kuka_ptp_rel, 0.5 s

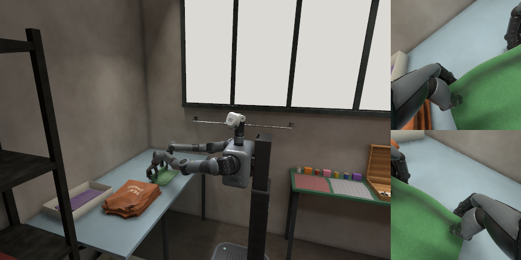R joints 58 37 -42 57 66 -67 24, 739 -221 846, -25 24 -94, 97 6 -24, 12, tips 17 33 123, 25 61 124, 6 61 125, -14 61 121. L joints 76 6 -59 37 51 -67 51, 733 -35 848, -22 -8 -97, -97 -6 23, 13, tips 17 -32 124, 25 -62 124, 6 -61 125, -14 -61 121. Torso joints 597. Base. Camera -167 1368 1680, 35 -90 -26, -93 -36 -1

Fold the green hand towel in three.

R: PTP_REL {A1 -0.77, A2 -0.80, A3 0.35, A4 -0.65, A5 -3.45, A6 7.99, A7 0.10}
R: GRIP(27.2)
R: SET_thumb({thumb_x -0.1, thumb_y -1.8, thumb_z 0.1})
R: SET_index({index_x -0.3, index_y 2.7, index_z 0.1})
R: SET_middle({middle_x 0.0, middle_y 1.9, middle_z -0.1})
R: SET_ring({ring_x 0.2, ring_y 1.9, ring_z -0.1})
L: PTP_REL {A1 0.53, A2 -1.49, A3 -2.31, A4 -4.09, A5 -3.80, A6 8.19, A7 0.43}
L: GRIP(28.7)
L: SET_thumb({thumb_x -0.1, thumb_y 2.1, thumb_z 0.0})
L: SET_index({index_x -0.3, index_y -2.9, index_z 0.0})
L: SET_middle({middle_x 0.0, middle_y -3.4, middle_z 0.1})
L: SET_ring({ring_x 0.2, ring_y -3.2, ring_z -0.1})
